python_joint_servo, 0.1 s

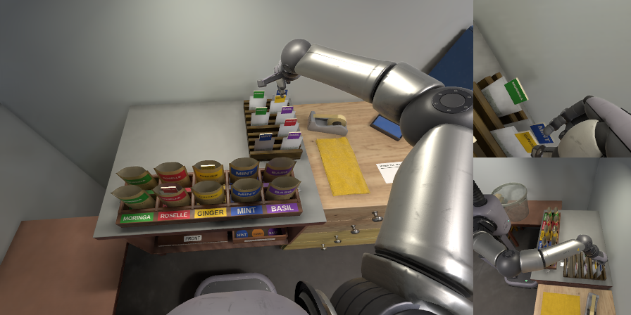R joints 109 35 60 74 -101 -51 41, 659 -185 134, 0 -17 -99, 100 5 -1, 8, tips 13 25 105, 13 54 106, 5 37 62, -8 34 55. Torso joints 793. Base. Head -4 57. Camera 122 -7 593, 54 -4 -84, -7 -100 0
arm.servo_j([1.900, 0.618, 1.040, 1.294, -1.768, -0.894, 0.709])
arm.gripper.move(0.008)
arm.move_thumb(0.013, 0.025, 0.105)
arm.move_index(0.013, 0.054, 0.106)
arm.move_middle(0.005, 0.037, 0.062)
arm.move_ring(-0.008, 0.034, 0.055)
torso.move(0.793)
base.move(0.000, 0.000, 0.000)
head.move(-0.071, 0.994)

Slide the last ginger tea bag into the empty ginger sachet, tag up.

arm.servo_j([1.891, 0.613, 1.035, 1.282, -1.774, -0.880, 0.710])
arm.move_middle(0.005, 0.036, 0.062)
arm.move_ring(-0.008, 0.033, 0.055)
